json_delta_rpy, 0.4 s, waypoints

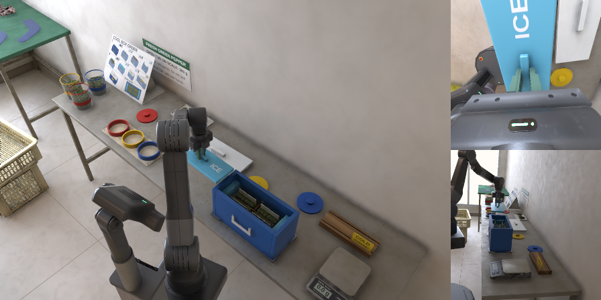R 527 179 1040, 0 0 -100, 95 -32 0, 16. Base. Camera -484 -436 2261, 63 31 -71, 44 -90 0

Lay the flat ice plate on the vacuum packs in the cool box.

{"arm": {"position": {"x": -41.2, "y": -133.1, "z": 3.7}, "rotation": {"roll": 0.1, "pitch": 0.1, "yaw": 0.5}, "grip": 0.00}}
